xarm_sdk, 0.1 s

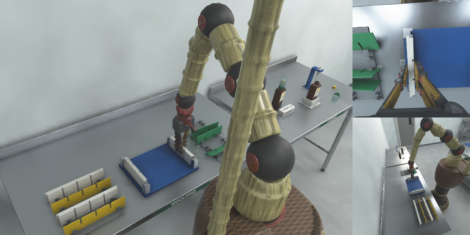R 564 -29 62, 0 -1 -100, -19 98 -1, 16. Base. Camera -391 543 1052, 70 -39 -59, -44 -89 6
arm.set_servo_cartesian([564.1, -28.8, 62.2, -179.6, -0.3, -169.2])
arm.set_gripper_position(100)
base.move(0.0, 0.0, 0.0)

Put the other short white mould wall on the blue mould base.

arm.set_servo_cartesian([563.5, -29.4, 59.1, -179.6, -0.3, -169.2])
arm.set_gripper_position(54)
base.move(0.2, 0.0, 0.0)
